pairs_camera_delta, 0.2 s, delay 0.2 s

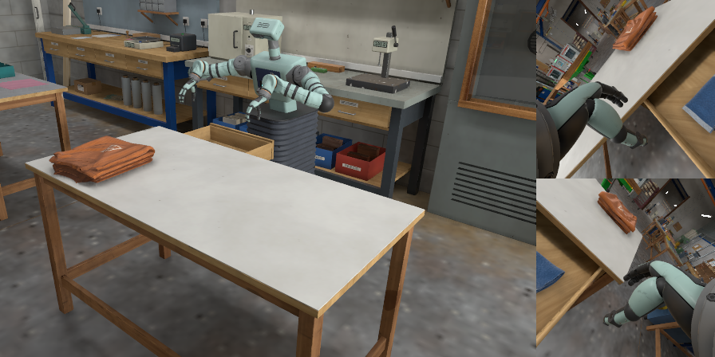R -447 -436 2579, -9 94 33, -64 20 -74, 67, tips 12 -1 105, 18 79 105, 3 79 105. L -73 -295 2286, -9 94 34, 65 -20 73, 65, tips 13 0 104, 18 -78 105, 4 -79 105. Base. Camera 1575, 3 -92 -40

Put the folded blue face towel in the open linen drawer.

R: position x=-18 y=-14 z=+12 rotation rx=+0.0 ry=+0.5 rz=+0.8 grip=+3 thumb thumb_x=+0 thumb_y=-1 thumb_z=+0 index index_x=+0 index_y=+1 index_z=+0 middle middle_x=+0 middle_y=+1 middle_z=+0 | L: position x=+13 y=-1 z=-14 rotation rx=-0.4 ry=-0.1 rz=+0.3 grip=+4 thumb thumb_x=+0 thumb_y=+2 thumb_z=+0 index index_x=+0 index_y=-2 index_z=+0 middle middle_x=+0 middle_y=-2 middle_z=+0
